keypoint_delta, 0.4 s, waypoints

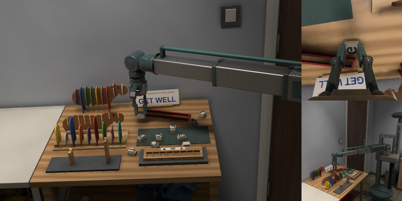R -104 831 1563, 0 100 0, -99 0 15, 24. Camera 891, -3 45 89, 100 7 0

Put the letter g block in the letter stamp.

R542473442476501497526501502
